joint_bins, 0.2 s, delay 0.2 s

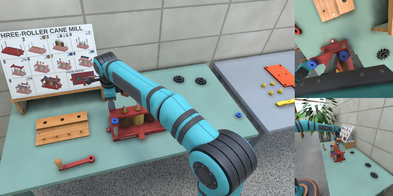R joints 3 7 94 0 79 116, 730 -34 136, 0 0 -100, 87 -49 -1, 40. Camera 127 289 869, 51 -47 -72, -65 -76 4

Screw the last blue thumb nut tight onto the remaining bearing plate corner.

130 126 120 128 139 118 94
